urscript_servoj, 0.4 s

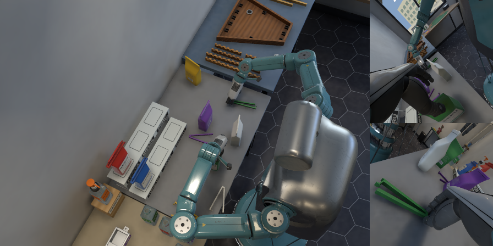R joints 52 67 -67 84 114 -54 -89, 446 -362 18, 12 -2 -99, 12 99 -1, 6, tips 14 33 124, 21 58 126, 4 50 123. L joints 95 34 -88 123 86 -55 4, 357 5 215, 0 1 -100, -8 100 1, 62, tips 15 -8 124, 21 -85 126, 4 -85 126. Torso joints 315. Base. Camera 155 553 1641, 25 -38 -89, -89 -45 -6
servoj([0.9009, 1.1708, -1.1754, 1.4618, 1.9976, -0.9421, -1.5484]) # right
rq_move(240) # right
set_thumb([0.014, 0.033, 0.124]) # right
set_index([0.021, 0.058, 0.126]) # right
set_middle([0.004, 0.050, 0.123]) # right
servoj([1.6549, 0.6006, -1.5440, 2.1482, 1.5056, -0.9532, 0.0684]) # left
rq_move(91) # left
set_thumb([0.015, -0.008, 0.124]) # left
set_index([0.021, -0.085, 0.126]) # left
set_middle([0.004, -0.085, 0.126]) # left
set_torso([0.315])
set_base([0.000, 0.000, 0.0000])

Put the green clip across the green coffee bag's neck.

servoj([0.9018, 1.1679, -1.1745, 1.4573, 1.9988, -0.9490, -1.5564]) # right
rq_move(232) # right
set_thumb([0.014, 0.031, 0.125]) # right
set_index([0.021, 0.060, 0.126]) # right
set_middle([0.004, 0.053, 0.123]) # right
rq_move(90) # left
set_thumb([0.016, -0.008, 0.124]) # left
